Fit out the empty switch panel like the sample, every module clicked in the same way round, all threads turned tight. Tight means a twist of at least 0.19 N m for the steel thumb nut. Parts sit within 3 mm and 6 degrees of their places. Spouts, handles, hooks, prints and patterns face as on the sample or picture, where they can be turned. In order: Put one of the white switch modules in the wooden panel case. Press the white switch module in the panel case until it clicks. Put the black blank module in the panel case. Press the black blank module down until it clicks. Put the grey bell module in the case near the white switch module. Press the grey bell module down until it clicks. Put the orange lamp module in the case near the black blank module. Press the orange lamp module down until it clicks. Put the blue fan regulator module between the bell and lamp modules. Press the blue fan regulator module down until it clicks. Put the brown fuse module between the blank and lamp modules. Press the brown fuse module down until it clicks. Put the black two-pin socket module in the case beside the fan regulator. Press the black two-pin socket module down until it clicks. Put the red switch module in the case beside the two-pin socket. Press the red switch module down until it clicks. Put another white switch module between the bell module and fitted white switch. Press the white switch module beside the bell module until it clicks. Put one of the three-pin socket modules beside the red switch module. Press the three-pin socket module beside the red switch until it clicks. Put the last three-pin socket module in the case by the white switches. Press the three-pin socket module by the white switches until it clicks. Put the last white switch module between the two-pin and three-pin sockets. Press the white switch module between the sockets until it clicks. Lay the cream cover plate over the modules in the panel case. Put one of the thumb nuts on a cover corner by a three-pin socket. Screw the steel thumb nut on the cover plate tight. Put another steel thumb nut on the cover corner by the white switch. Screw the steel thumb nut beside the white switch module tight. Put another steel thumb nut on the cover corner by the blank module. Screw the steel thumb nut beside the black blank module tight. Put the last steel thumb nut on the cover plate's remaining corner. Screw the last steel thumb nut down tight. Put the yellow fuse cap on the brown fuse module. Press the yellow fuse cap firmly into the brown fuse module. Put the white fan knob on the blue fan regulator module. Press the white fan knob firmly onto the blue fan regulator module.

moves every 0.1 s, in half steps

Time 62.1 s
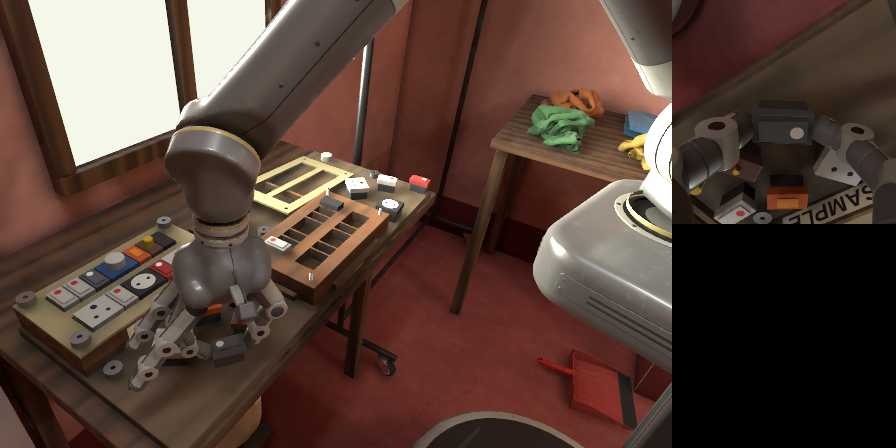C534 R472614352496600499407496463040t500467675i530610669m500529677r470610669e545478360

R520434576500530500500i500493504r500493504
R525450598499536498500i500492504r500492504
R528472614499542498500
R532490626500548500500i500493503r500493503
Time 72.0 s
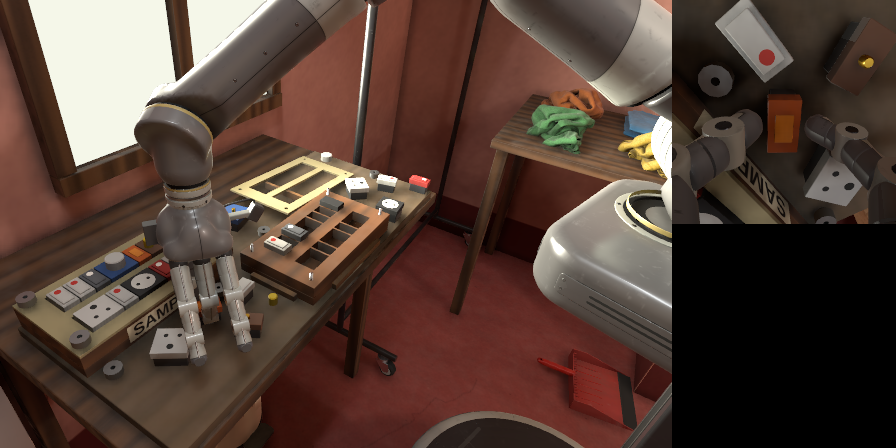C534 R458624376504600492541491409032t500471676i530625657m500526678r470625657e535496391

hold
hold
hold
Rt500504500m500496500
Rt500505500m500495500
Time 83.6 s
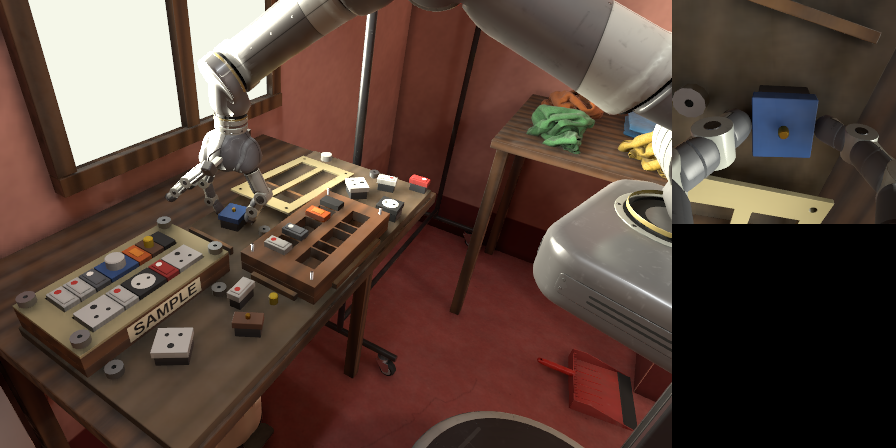C534 R457624443497600501405497531047t500463676i530625657m500533678r470622659e533505401

Rt500503499
Rt500510497i500495504m500486496r500499500
Rt500516496i500493506m500475492r500496503
Rt500519494i500493506m500471489r500493506
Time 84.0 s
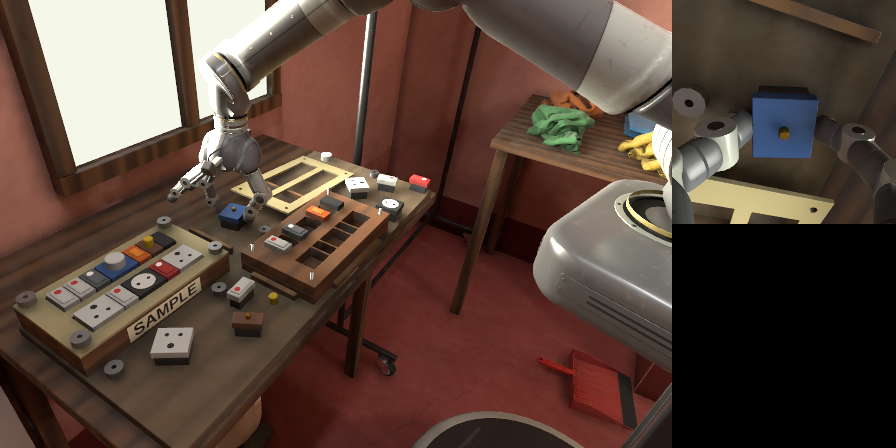C534 R457624443497600501405497531041t500466675i530621660m500530677r470618663e533505401

R506490498500502500500t500519494i500492506r500494505
R516472495t500519494i500492506m500472490r500495503
R544450488498508501500i500492506r500496503
R581434476494516502500i500492505r500497502e552402476
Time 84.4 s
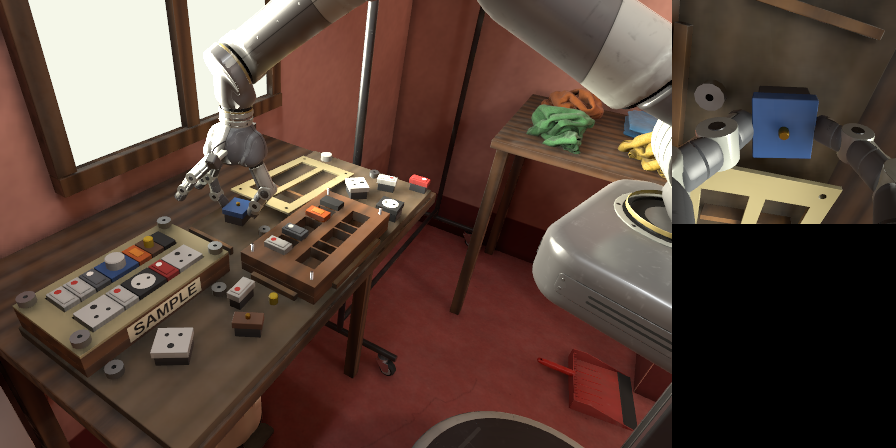C534 R462619442496600500406496534040t500467675i530612667m500530677r470608670e537497399

R607434468493520503500i500492505
R621454462491522502500i500492505
R619480463493522501500i500492505
R599500469493516501500i500493504r500498501
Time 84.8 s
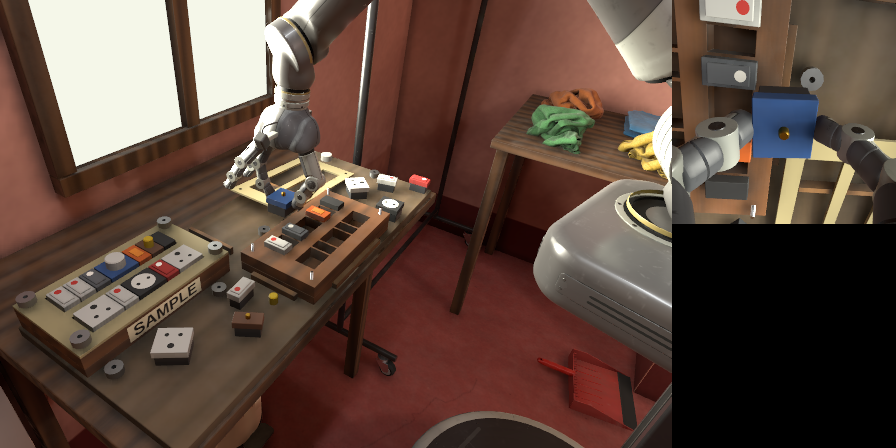C534 R487609434492600496413495549040t500467675i530603673m500530677r470608670e553475394

R568510479494512499500i500496502
R534510491
Ri500499500r500497502
hold
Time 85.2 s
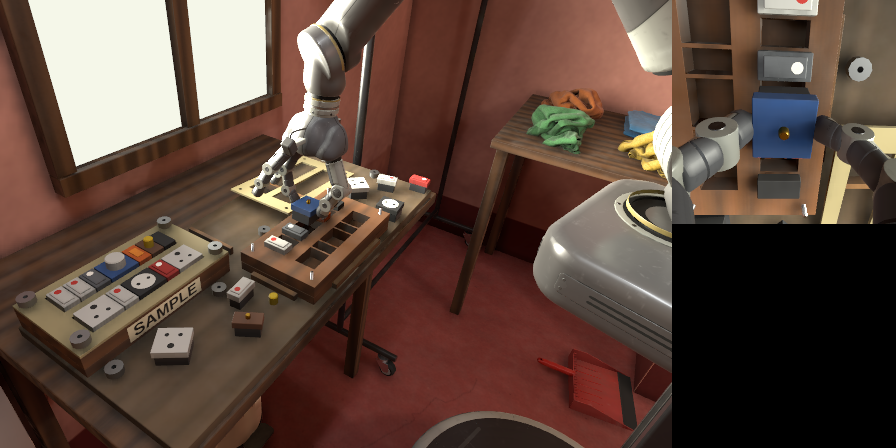C534 R496610431492600494416496554040t500467675i530599675m500530677r470606671e557471394

R500502500i500498501r500497502
Ri500497501r500499500
hold
hold
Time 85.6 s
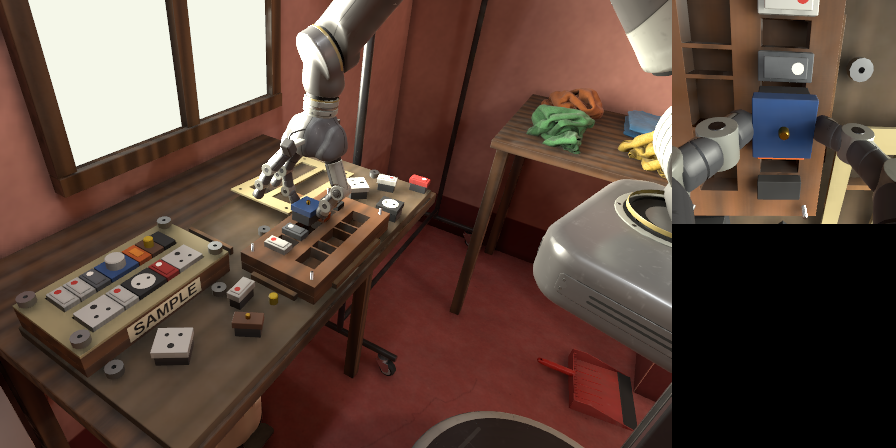C534 R496610431492600494416497554040t500467675i530596676m500530677r470603673e557472394

R500504500500498503500i500499500r500497501
R500510500
R500516500503500503500r500495502
R500516500r500495502
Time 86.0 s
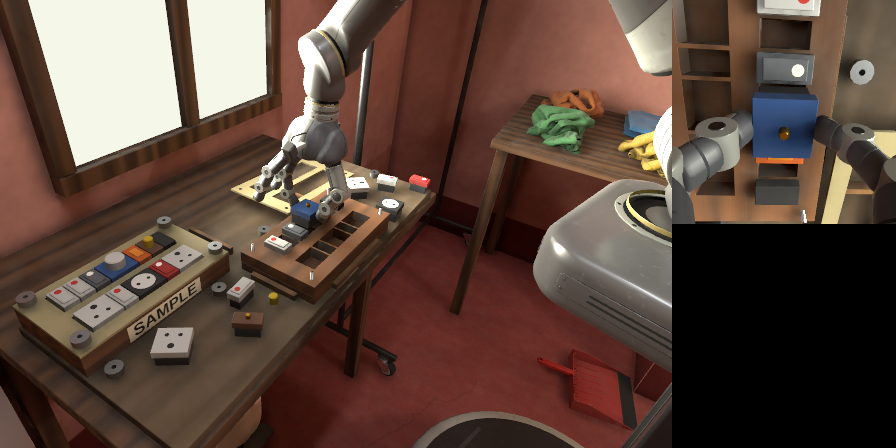C534 R496612431491599494415495553040t500467675i530594676m500530677r470600674e557472395

R500512500
R501508502r500497502
R503506503498498501500
R504504505500498500500
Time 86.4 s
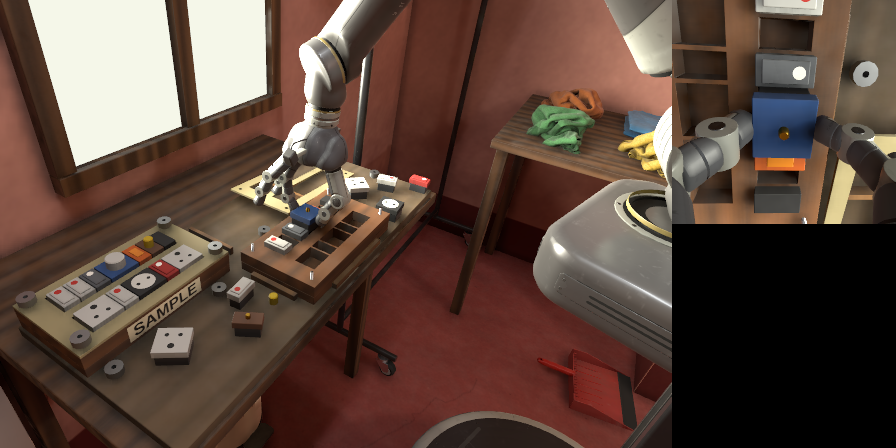C534 R496615431490599495415495553040t500467675i530594676m500530677r470596676e556473396

R501506502505500496500
R496508495509500495500
R496510495511500494500
R496510495509500495500
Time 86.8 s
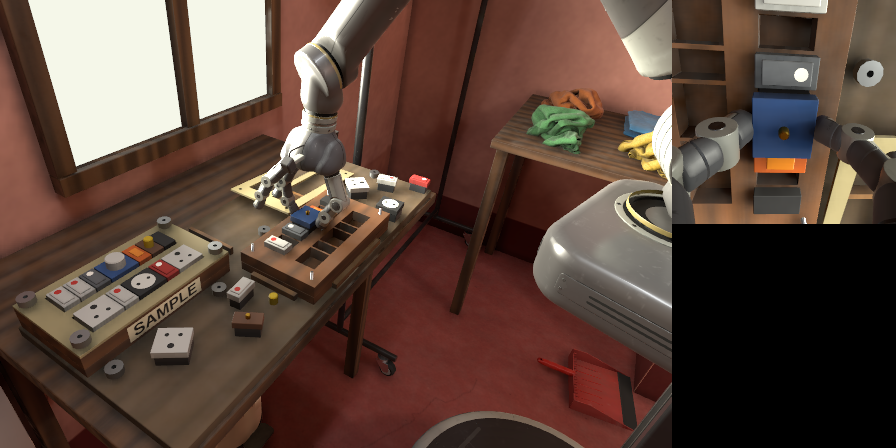C534 R495617431493600500415495552040t500467675i530594676m500530677r470595677e553474392

hold
R499502498
hold
hold
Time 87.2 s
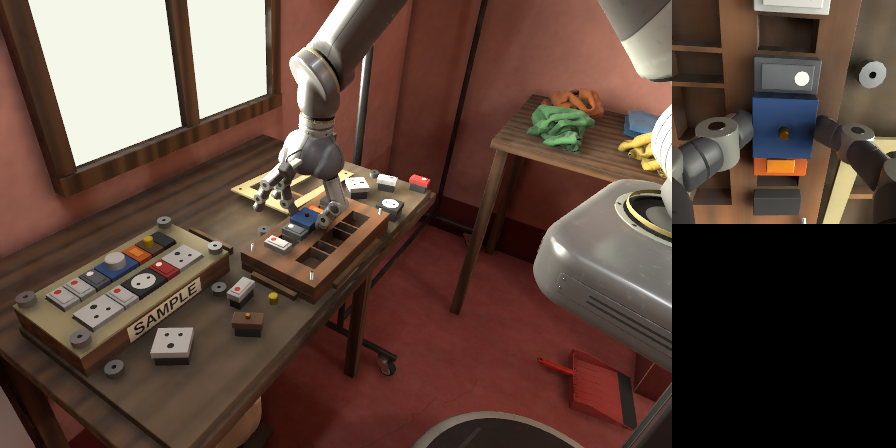C534 R495617431495600502415494552040t500467675i530594676m500530677r470595677e552475390

Rt500510498m500485496
R500502500500498500500t500499500m500499500
Rt500498500m500501500
R500500500500498500500t500497500m500502500
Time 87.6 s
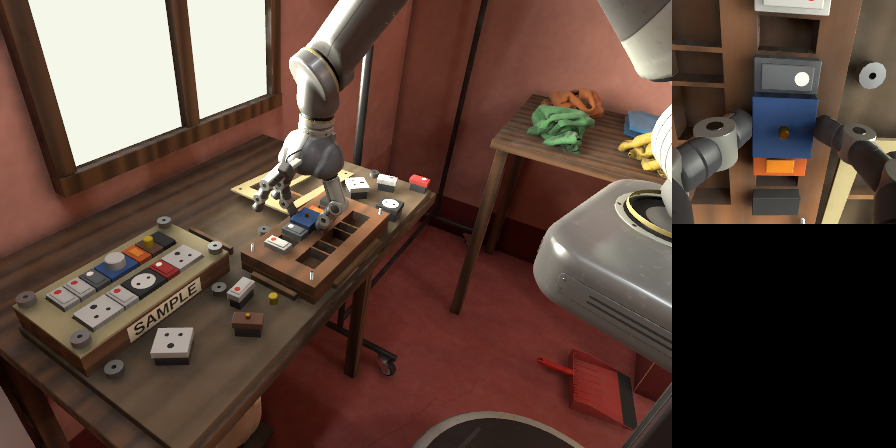C534 R495617431495600502414495551043t500465675i530594676m500531678r470595677e552475391

R501494502t500497500m500502500
R501486502
R500476500500502500500
R500470500i500513494m500502500r500512493
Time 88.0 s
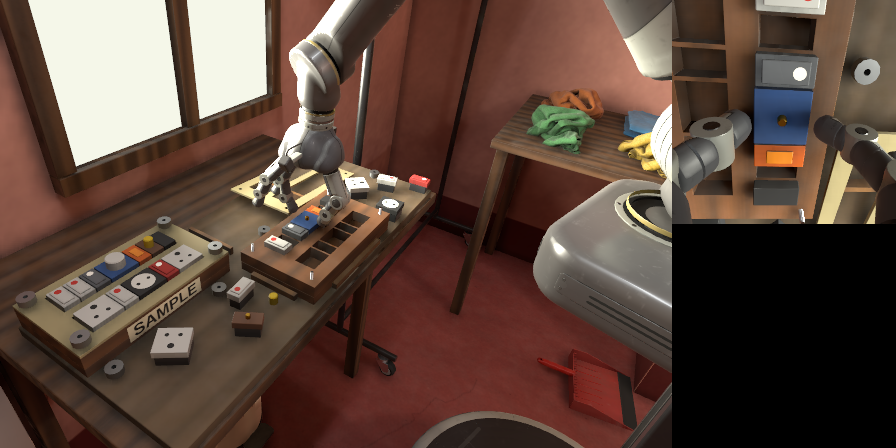C534 R495613431495600502414494552047t500463675i530594676m500533678r470595677e553473390

R500472500i500517491m500502500r500520488
R502480499i500517490m500502500r500522486
R500490500i500516489r500517488
Ri500514490m500501500r500512491
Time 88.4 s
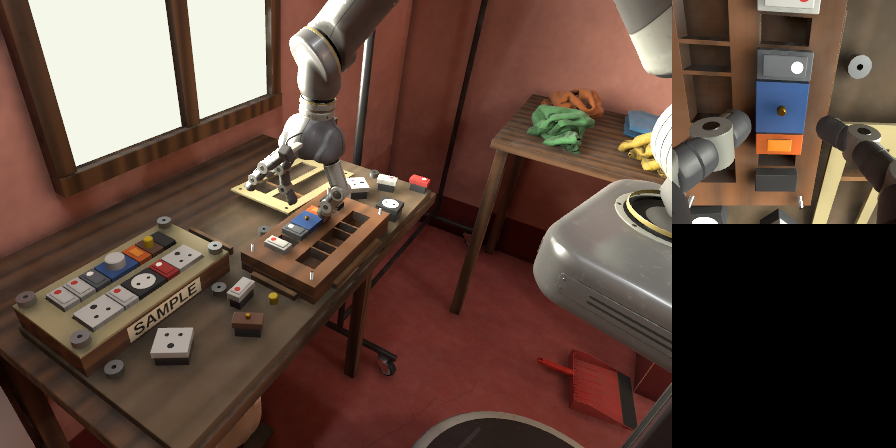C534 R495610431495600502415494552049t500463675i530613666m500535678r470616664e556471389

Rt500499500i500511492
Ri500506495r500504496
Rt500503500m500496500r500502498
R500500500500502500500t500511500i500501499m500489500r500501499
